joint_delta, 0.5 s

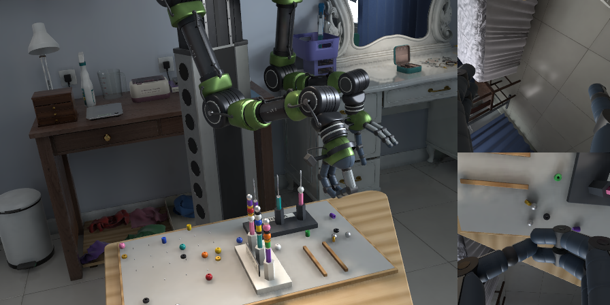R joints -7 18 90 -12 -70 -161, 636 -172 124, 0 1 -100, -98 20 0, 0, tips 0 -5 129, 12 6 130, -12 5 130. L joints 0 -18 119 -2 -100 -3, 438 224 68, 66 0 -76, -75 6 -65, 126, tips 0 75 145, 12 -74 147, -12 -74 147. Torso joints 641. Base. Camera 1346 -957 670, -77 52 -37, 59 81 -9

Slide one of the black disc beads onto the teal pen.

R450492415338496785523t500485501i500514501m500514501 B500500500
